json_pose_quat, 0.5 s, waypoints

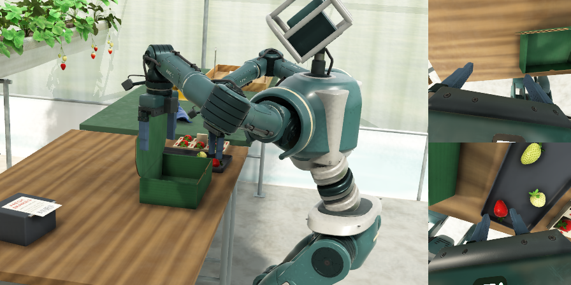R 371 -73 56, 0 0 -100, 81 -59 0, 44. L 301 380 216, 0 0 -100, 0 -100 0, 110. Base. Camera -493 1601 643, 44 -85 -28, -88 -48 5
{"right": {"position": [0.371, -0.073, 0.056], "rotation": [0.001, -0.892, -0.452, -0.002], "gripper": 0.044}, "left": {"position": [0.301, 0.380, 0.216], "rotation": [0.000, -1.000, 0.000, 0.000], "gripper": 0.110}, "base": [0.000, 0.000, 0.000]}

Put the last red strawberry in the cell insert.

{"right": {"position": [0.372, -0.076, 0.024], "rotation": [0.002, -0.914, -0.407, 0.002]}, "left": {"position": [0.302, 0.379, 0.216]}}
